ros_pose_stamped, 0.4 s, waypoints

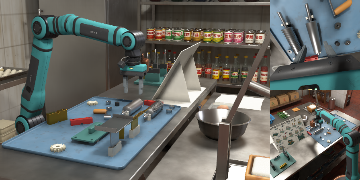R 786 -110 100, 0 1 -100, -100 -8 0, 58. Base. Camera 1487 -1485 495, -44 87 -25, 89 45 0
pose: {position: {x: 0.7864, y: -0.1103, z: 0.0996}, orientation: {x: -0.735, y: 0.678, z: 0.003, w: 0.004}}
gripper: {position: 0.0581}
base: {forward: 0.0000, left: 0.0000, turn_left: 0.000}

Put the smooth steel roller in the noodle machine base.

pose: {position: {x: 0.7870, y: -0.1092, z: 0.0304}, orientation: {x: -0.735, y: 0.678, z: 0.000, w: 0.001}}
